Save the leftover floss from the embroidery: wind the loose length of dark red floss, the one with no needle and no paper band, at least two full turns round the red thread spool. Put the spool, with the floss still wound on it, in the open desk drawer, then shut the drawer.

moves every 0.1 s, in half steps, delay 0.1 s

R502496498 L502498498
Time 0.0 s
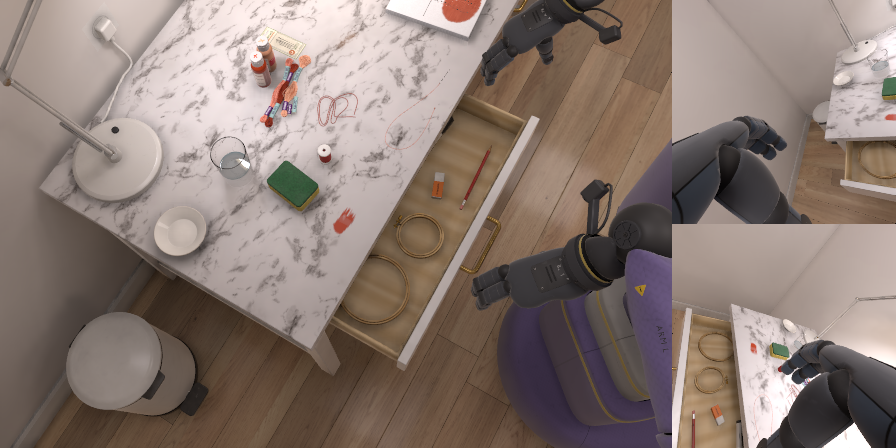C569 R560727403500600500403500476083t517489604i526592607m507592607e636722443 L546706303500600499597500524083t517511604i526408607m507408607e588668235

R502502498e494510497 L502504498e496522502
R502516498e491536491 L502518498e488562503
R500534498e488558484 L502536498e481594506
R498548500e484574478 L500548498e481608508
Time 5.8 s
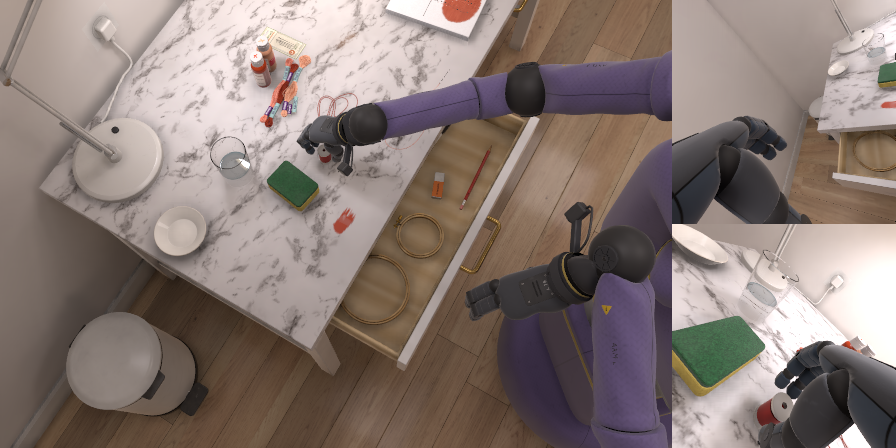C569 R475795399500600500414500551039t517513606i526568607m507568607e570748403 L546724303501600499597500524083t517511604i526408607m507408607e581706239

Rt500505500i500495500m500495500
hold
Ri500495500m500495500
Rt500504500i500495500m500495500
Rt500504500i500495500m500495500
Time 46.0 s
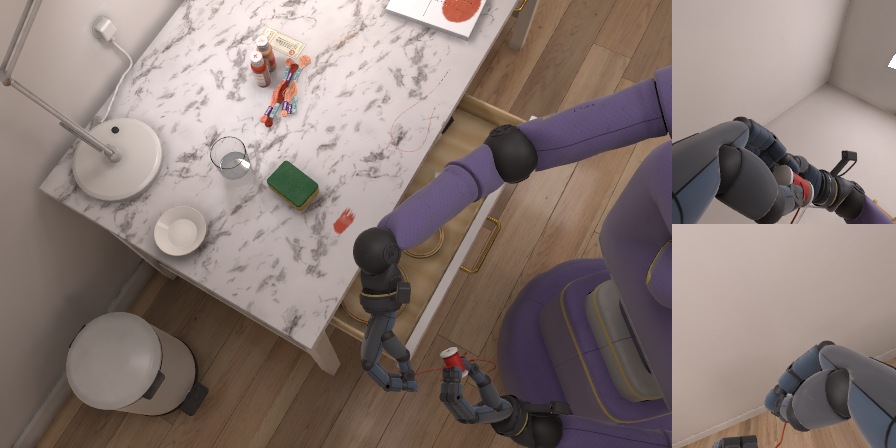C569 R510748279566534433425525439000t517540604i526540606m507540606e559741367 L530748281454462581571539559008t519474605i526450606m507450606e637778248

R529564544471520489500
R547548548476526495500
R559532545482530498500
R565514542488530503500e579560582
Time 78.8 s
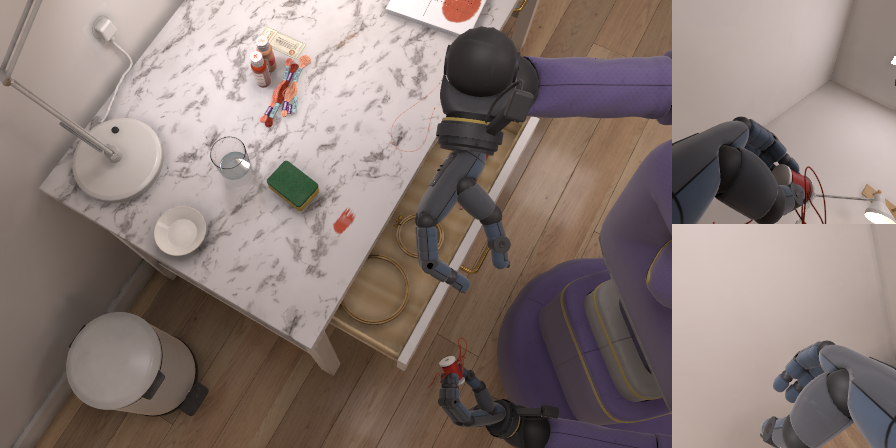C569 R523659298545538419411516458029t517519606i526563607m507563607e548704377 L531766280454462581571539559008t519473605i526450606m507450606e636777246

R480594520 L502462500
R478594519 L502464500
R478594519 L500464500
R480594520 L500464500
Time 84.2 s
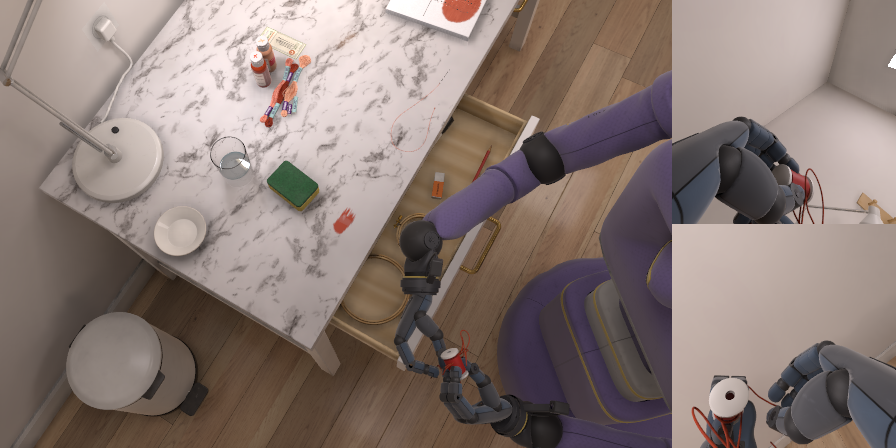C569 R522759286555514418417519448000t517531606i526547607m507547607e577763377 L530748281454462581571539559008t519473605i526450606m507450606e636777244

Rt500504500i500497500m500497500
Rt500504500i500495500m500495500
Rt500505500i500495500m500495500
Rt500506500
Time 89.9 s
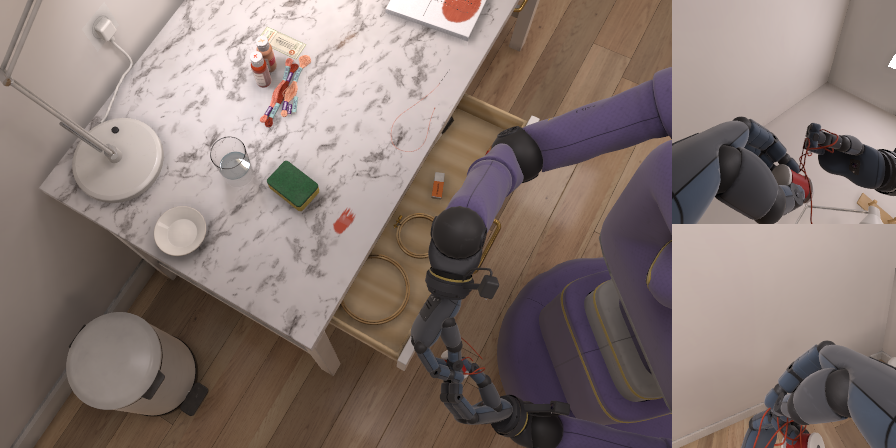C569 R521734279553556436417522449000t516540605i526541607m507541607e560743370 L530748281454462581571539559008t519473605i526450606m507450606e636777244

R442546495485480476500
R455558505479488477500
R472566515474496479500
R489570527470502480500
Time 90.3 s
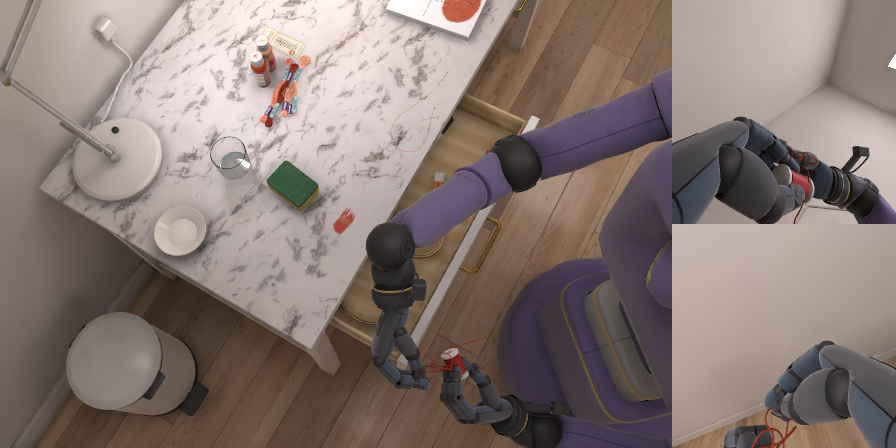C569 R513745279566537434425526439000t516540605i526541607m507541607e561744365 L530748281454462581571539559008t519473605i526450606m507450606e636777244

R508566535470510482500
R525560541473518489500e557576543
R541548543477524493500e572580559
R555532543480530498500e587578563
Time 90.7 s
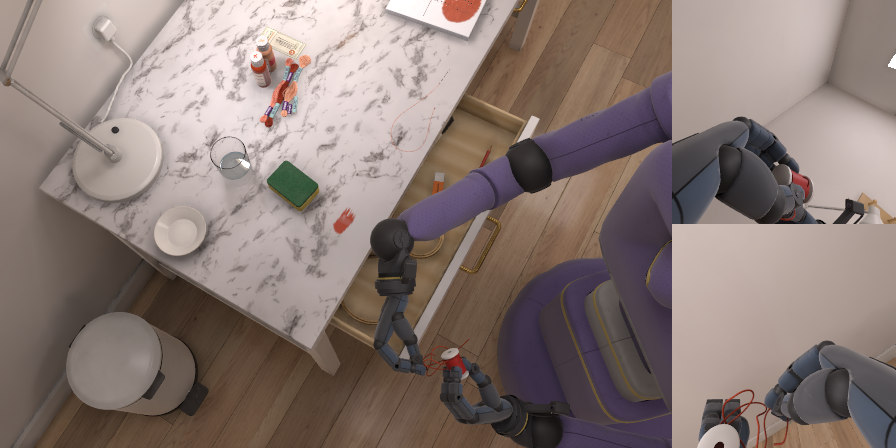C569 R517757287559517421420521444000t516540605i526541607m507541607e573759373 L530748281454462581571539559008t519473605i526450606m507450606e636777244

R556516537486528500500
R534504520
R509500505498504500500
hold
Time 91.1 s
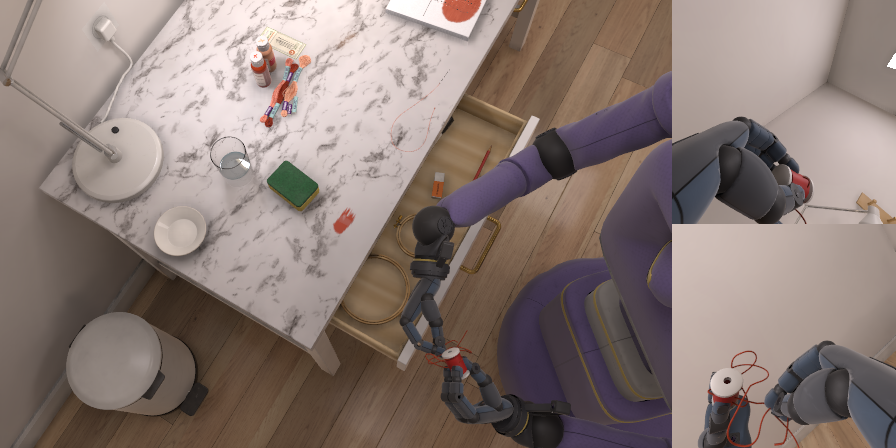C569 R523760292548512413413517454000t516540605i526541607m507541607e584768380 L530748281454462581571539559008t519473605i526450606m507450606e636777244

hold
hold
hold
hold
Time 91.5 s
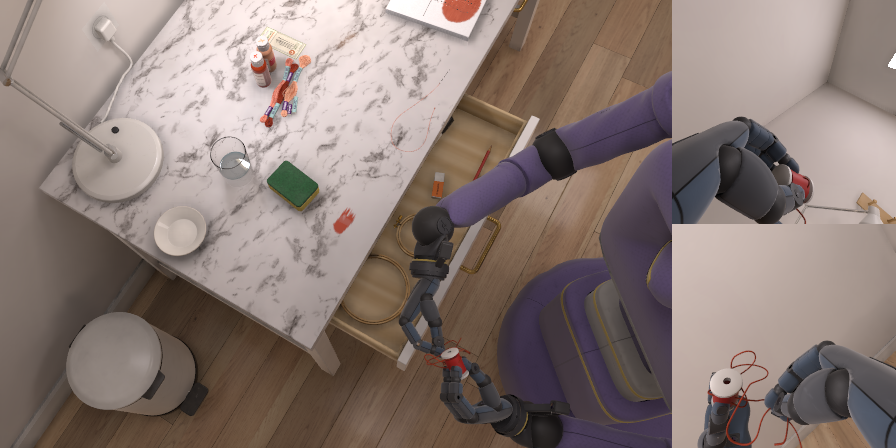C569 R523760292548512413413518454000t516540605i526541607m507541607e584768380 L530748281454462581571539559008t519473605i526450606m507450606e636777244

hold
hold
hold
hold
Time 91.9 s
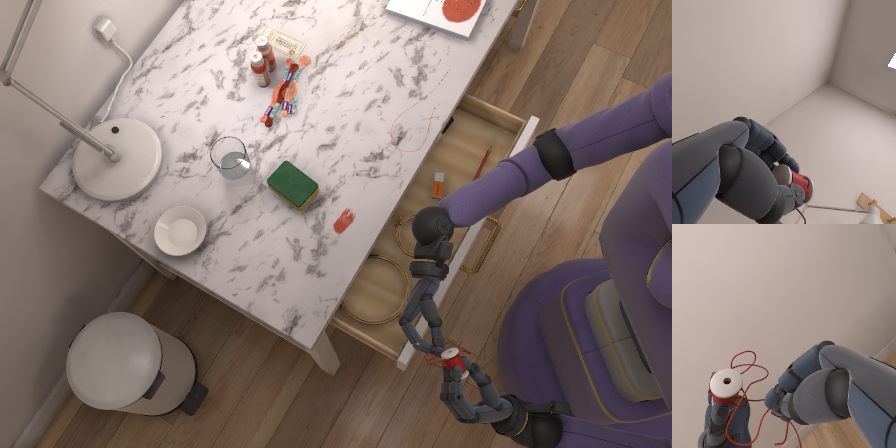C569 R523760292548512413413518454000t516540605i526541607m507541607e584768380 L530748281454462581571539559008t519473605i526450606m507450606e636777244

hold
hold
hold
hold
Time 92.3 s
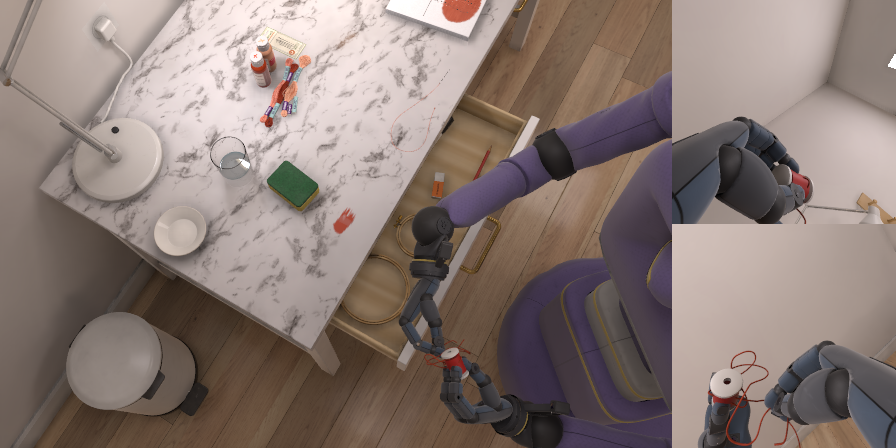C569 R523760292548512413413518454000t516540605i526541607m507541607e584768380 L530748281454462581571539559008t519473605i526450606m507450606e636777244

hold
hold
hold
R497486510507500505500
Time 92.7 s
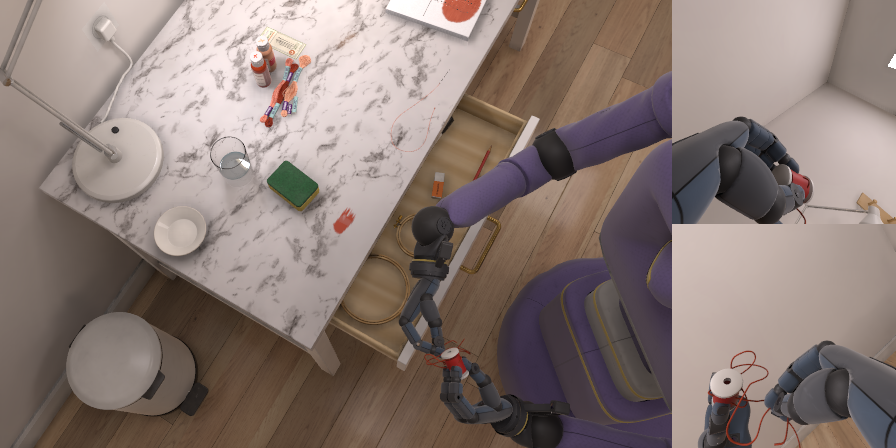C569 R523760292548512413413518454000t516540605i526541607m507541607e584768380 L530748281454462581571539559008t519473605i526450606m507450606e636777244

R491474521515500510500
R486464531525500513500
R484458532528500517500
R489448525520498520500
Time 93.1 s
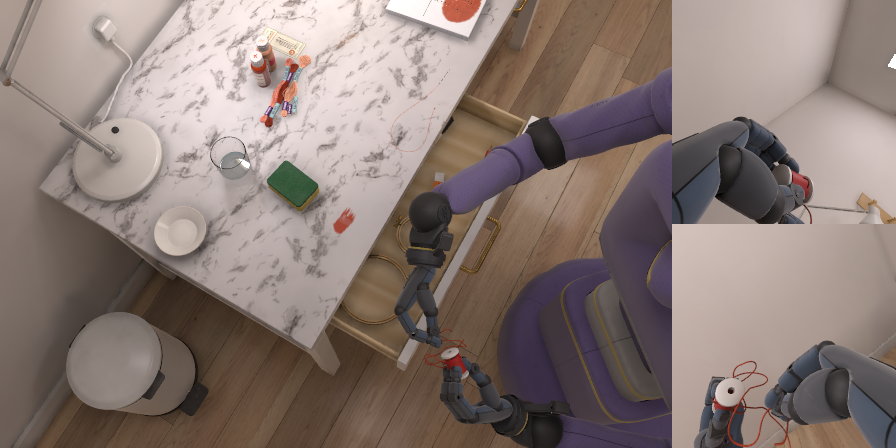C569 R520754298546530417411516456000t516540605i526541607m507541607e578762386 L530748281454462581571539559008t519473605i526450606m507450606e636777244

R497446512507494523500
R505442495495490526500
R512438483487488529500
R517436478485486528500
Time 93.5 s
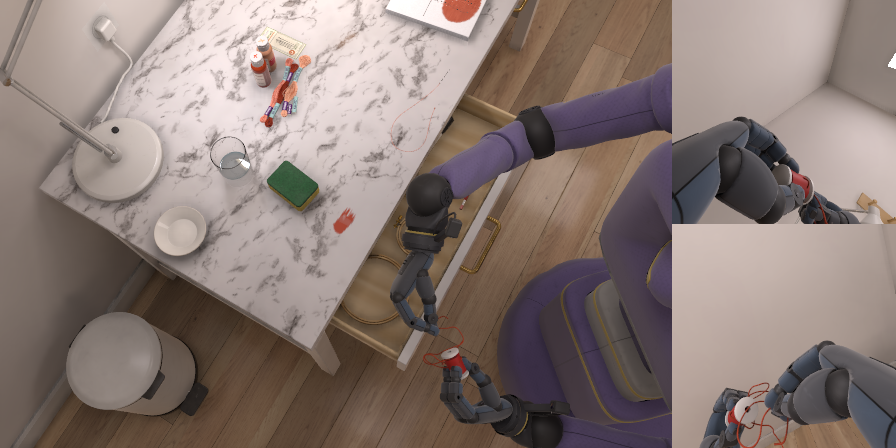C569 R521740297545538419413496450000t516540605i526541607m507541607e574759386 L530748281454462581571539559008t519473605i526450606m507450606e636777244

R515438478485486528500
R515438478483486528500
R517440476483486528500
R517442474485486528500
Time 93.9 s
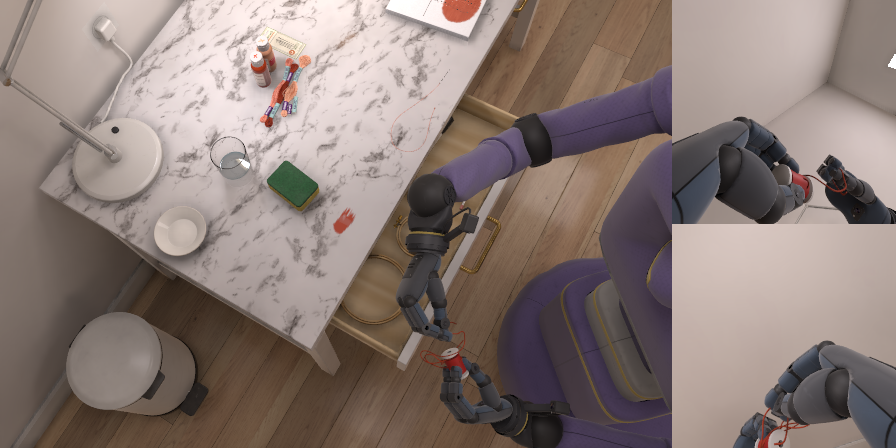C569 R523729293545538419421475444000t516540605i526541607m507541607e571757381 L530748281454462581571539559008t519473605i526450606m507450606e636777244

R517446474485486528500
R517448472483486528500
R519450472482486530500
R520454470484486530500e485484472
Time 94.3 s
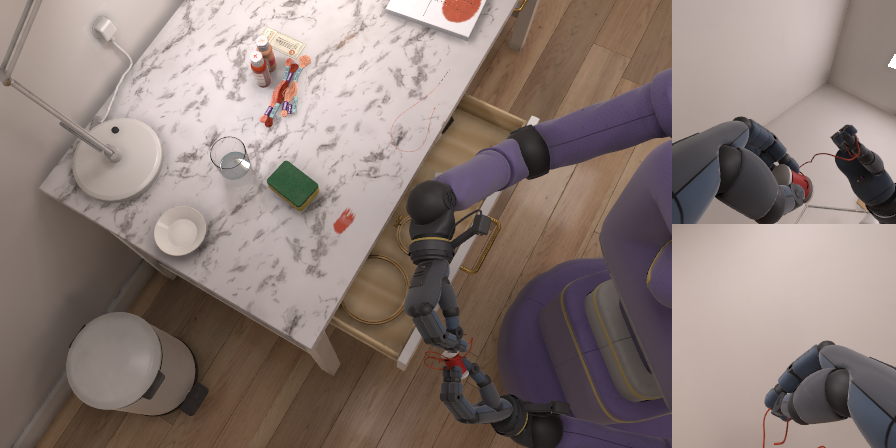C569 R526719287545538419435452441000t516540605i526541607m507541607e569755374 L530748281454462581571539559008t519473605i526450606m507450606e636777244

R520456470485486528500e480478480
R520456470483486528500e480476482
R519456472483486528500e480474482 L502498500
R519456476484486530500e478470481 L502502500
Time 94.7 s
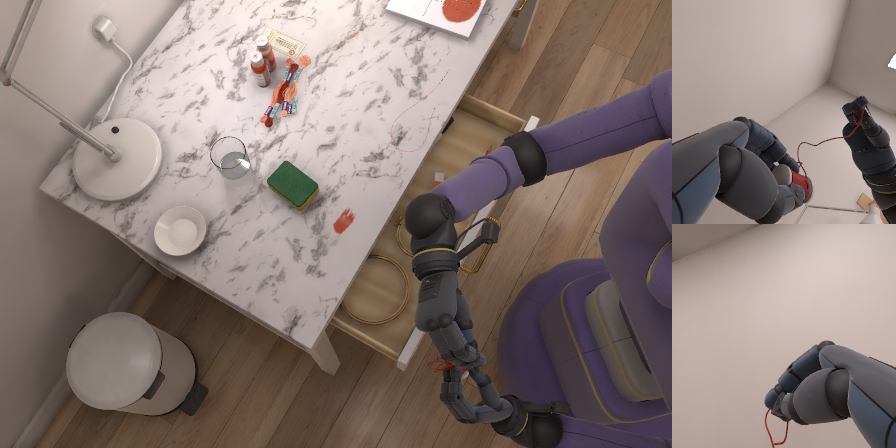C569 R530710281545538419453433442000t517540605i526541607m507541607e564750370 L530748281454462581571539559008t519473605i526450606m507450606e636777244

R516452482485488528500e478466481 L502508500
R514446488487490521500e477462491 L502514500
R511442493493494511500e474458501 L504516500
R506440501497498508500 L504518498
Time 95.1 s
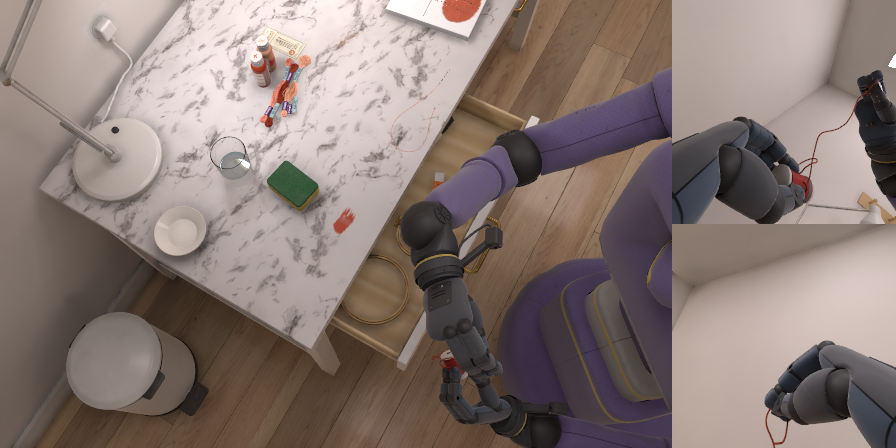C569 R532699278545538419469422446000t517540605i526541607m507541607e559742369 L530751281454462581571539559008t519473605i526450606m507450606e636777244

R505438507497498506500 L504518498
R505434509497498506500 L504516500
R505434509497496506500 L502516500
R505434511497496506500 L502516500
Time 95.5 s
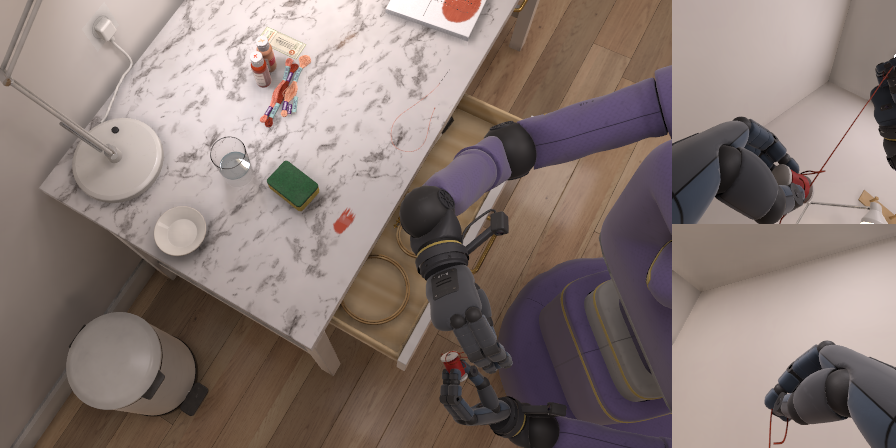C569 R533685279545538419473420447000t517540605i526541607m507541607e555734368 L531755280454462581571539559008t519473605i526450606m507450606e637777244

R503434510497498506500 L502518500
R503432510497498506500 L504516500
R505432509495498505500 L504516500
R505432509495498505500 L504518500
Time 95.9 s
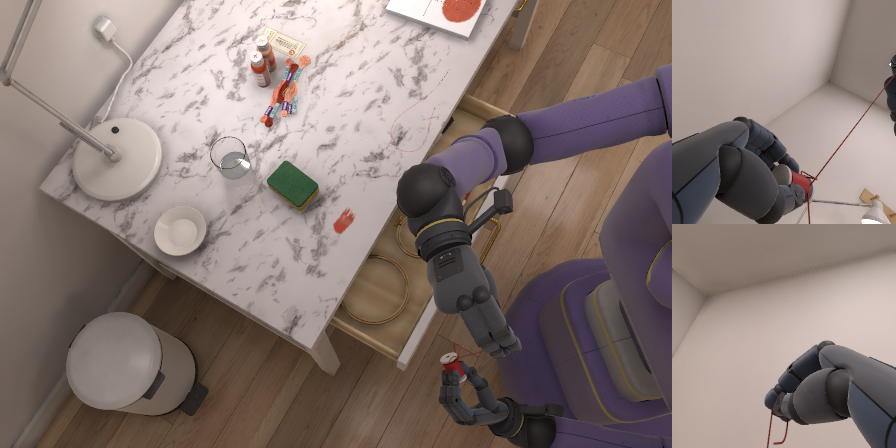C569 R533672281545538419478417449000t516540605i526541607m507541607e552725366 L531759280454462581571539559008t519473605i526450606m507450607e636777245

R505432511497498506500 L502518500
R505432511497498506500e489448495 L502516498
R505432511495498505500e491450495 L504518498t499486496
R503432510497498506500 L504518500
